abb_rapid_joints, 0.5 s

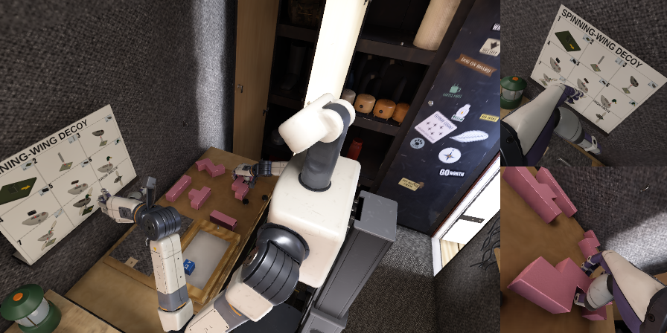R joints -20 49 -3 100 7 -32 32, 455 -475 806, 20 -25 -95, 98 0 21, 37, tips 15 19 124, 24 71 125, 6 71 125, -10 40 64, -21 39 58. L joints 26 21 -14 135 13 -79 96, 559 135 1221, 60 -72 -36, -77 -64 -3, 96, tips 15 12 123, 21 -106 124, 4 -106 125, -13 -107 122, -28 -104 102. Torso joints 791. Base. Camera 16 535 1841, 27 -71 -65, -91 -41 7
T_ROB_R: MoveAbsJ [-20.3,48.7,-3.2,100.3,6.7,-32.2,31.8], vmax, fine, tool0;
T_ROB_R: g_MoveTo 36.8;
T_ROB_R: Set_thumb [15.1,19.2,124.1];
T_ROB_R: Set_index [23.5,70.8,125.3];
T_ROB_R: Set_middle [5.9,71.3,125.0];
T_ROB_R: Set_ring [-9.7,40.2,64.0];
T_ROB_R: Set_little [-21.3,39.4,57.8];
T_ROB_L: MoveAbsJ [25.9,21.1,-13.9,135.1,13.2,-79.3,95.9], vmax, fine, tool0;
T_ROB_L: g_MoveTo 96.0;
T_ROB_L: Set_thumb [15.0,12.0,123.1];
T_ROB_L: Set_index [21.1,-105.6,124.2];
T_ROB_L: Set_middle [4.0,-106.2,125.3];
T_ROB_L: Set_ring [-12.6,-106.9,121.5];
T_ROB_L: Set_little [-28.2,-104.4,102.2];
Set_torso [790.7];
Set_base [0.0,0.0,0.0];

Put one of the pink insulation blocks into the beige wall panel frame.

T_ROB_R: MoveAbsJ [-24.6,54.2,1.9,108.7,11.2,-37.6,33.2], vmax, fine, tool0;
T_ROB_R: g_MoveTo 21.8;
T_ROB_R: Set_thumb [16.3,35.1,120.5];
T_ROB_R: Set_index [22.5,62.8,123.3];
T_ROB_R: Set_middle [6.0,63.3,123.0];
T_ROB_R: Set_ring [-9.6,40.2,59.4];
T_ROB_R: Set_little [-20.7,39.4,54.3];
